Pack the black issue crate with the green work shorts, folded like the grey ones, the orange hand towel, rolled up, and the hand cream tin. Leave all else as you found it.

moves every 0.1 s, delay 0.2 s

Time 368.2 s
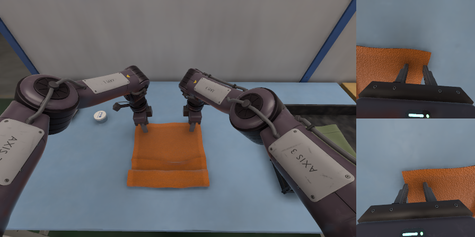C549 R514661376494600500506500400039e540565306 L462661374506600501494500600038e437559307 E500549

hold
hold
R501502496500500500497 L500502497500500500497
hold
hold
hold
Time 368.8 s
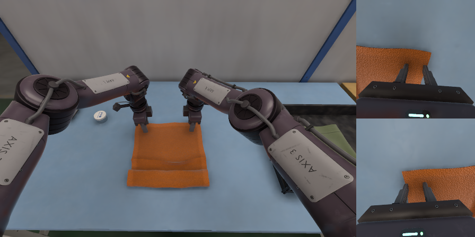C549 R514661376494600500506500400038e540565306 L462661374506600501494499600038e437559307 E500549

R501502496500500500497
L500501498500500500497
hold
L500502498
R501502496500500500497 L500502498500500500497
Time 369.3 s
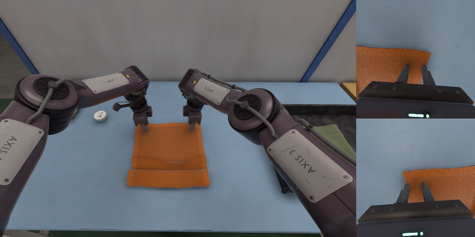C549 R514661376494600500506500400032e539565306 L462661375506600501494500600033e437559308 E500549

hold
R501502496500500500497 L500502497500500500497
hold
R501503496500500500497 L501502498500500500497
R502502496
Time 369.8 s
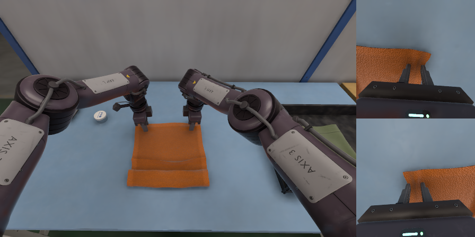C549 R514661376494600500506500400026e539565306 L462661375507600501494499600027e437559308 E500549

R502502496500500500497 L500503497500500501497
hold
R501502496500500500497 L500503497500500500497
hold
R501503496500501500497 L500503498500500500497
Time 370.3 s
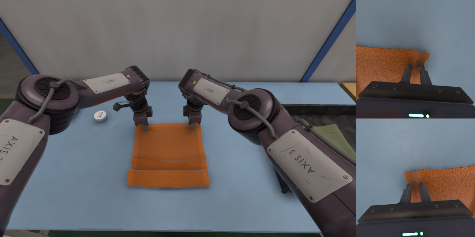C549 R514661376494600500506500400018e539565306 L462661375506600501494499600019e437559308 E500549

hold
R502502496500500500497 L500503497499500500497
hold
R502503496500500500497 L500503498500500501497
hold
